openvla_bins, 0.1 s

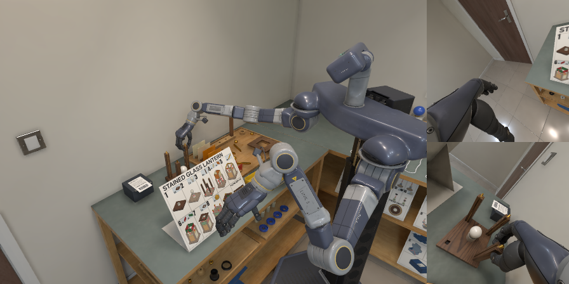R -156 32 1548, 4 88 47, -81 31 -50, 16, tips 15 32 124, 23 62 125, 6 62 125, -10 43 56, -22 42 51. L 75 231 802, 5 87 49, 96 -17 20, 96, tips 15 12 123, 21 -106 124, 4 -106 125, -13 -107 122, -28 -104 102. Base. Camera 963, -4 -87 -49

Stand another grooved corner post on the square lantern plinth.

128 129 129 128 128 128 2 128 128 128 128 128 128 128 128 128 128 128 128 128 128 128 128 128 128 128 128 128 255 128 128 128 128 128 128 128 128 128 128 128 128 128 128 128 128 128 128
